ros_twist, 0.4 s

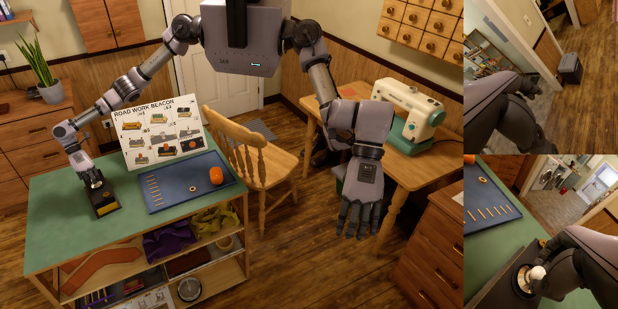R 418 -579 125, 1 0 -100, 46 89 1, 22, tips 15 28 125, 22 65 126, 5 65 126, -11 40 66, -27 38 59. L 593 424 470, 0 0 -100, -100 0 0, 96, tips 15 12 123, 26 -105 124, 5 -106 125, -16 -106 122, -40 -102 103. Base. Camera 1105 357 1050, -71 -29 -65, -34 94 -5

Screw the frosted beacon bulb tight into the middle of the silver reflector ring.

right_twist: {linear: {x: 0.000, y: 0.001, z: 0.001}, angular: {x: 0.00, y: 0.00, z: -0.10}}
right_gripper: {position: 0.004}
right_thumb: {thumb_x: 0.001, thumb_y: 0.013, thumb_z: -0.005}
right_index: {index_x: -0.001, index_y: -0.013, index_z: -0.004}
right_middle: {middle_x: 0.000, middle_y: -0.015, middle_z: -0.004}
right_ring: {ring_x: 0.000, ring_y: 0.000, ring_z: -0.009}
right_little: {little_x: 0.000, little_y: 0.000, little_z: -0.007}
left_twist: {linear: {x: 0.000, y: 0.000, z: 0.000}, angular: {x: 0.00, y: 0.00, z: 0.00}}
left_gripper: {position: 0.096}
left_thumb: {thumb_x: 0.000, thumb_y: 0.000, thumb_z: 0.000}
left_index: {index_x: 0.000, index_y: 0.000, index_z: 0.000}
left_middle: {middle_x: 0.000, middle_y: 0.000, middle_z: 0.000}
left_ring: {ring_x: 0.000, ring_y: 0.000, ring_z: 0.000}
left_little: {little_x: 0.000, little_y: 0.000, little_z: 0.000}
cmd_vel: {linear: {x: 0.000, y: 0.000}, angular: {z: 0.000}}
